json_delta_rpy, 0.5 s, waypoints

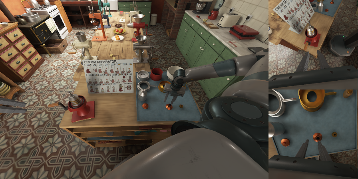R 344 -494 934, 0 1 -100, -77 -64 0, 42. L 648 315 1132, 4 -50 -87, -100 -8 0, 36. Base. Head -32 50. Camera 119 -41 1602, 54 -33 -77, -53 -85 0

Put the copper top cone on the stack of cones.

{"right": {"position": {"x": -12.7, "y": -23.5, "z": -29.5}, "rotation": {"roll": -0.4, "pitch": 0.1, "yaw": 0.1}}, "left": {"position": {"x": 0.5, "y": 0.6, "z": -0.5}, "rotation": {"roll": -0.1, "pitch": 0.0, "yaw": 0.0}}, "base": {"forward": -0.1, "left": 0.1, "turn_left": 0.0}, "head": {"pan": 0.1, "tilt": 0.0}}
